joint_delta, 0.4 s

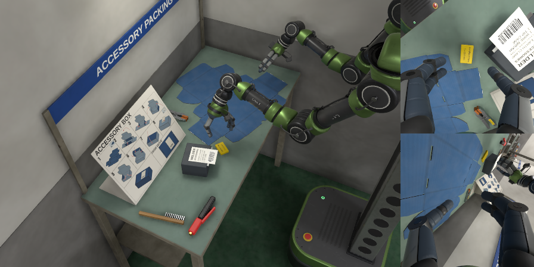R joints 19 13 91 24 -83 -106, 612 -231 971, 32 82 -47, -32 56 77, 51, tips 0 -35 145, 12 34 147, -12 34 147. L joints -12 27 75 -39 -90 -123, 632 189 942, -13 9 -99, 59 81 0, 77, tips 0 48 146, 12 -46 147, -12 -46 147. Torso joints 702. Base. Camera 114 1199 2259, 34 -55 -76, -88 -47 -5

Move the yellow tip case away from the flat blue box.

R502508422504526486501t500499500i500500500m500500500 L499490483500521519501t500500500i500500500m500500500 B500500500
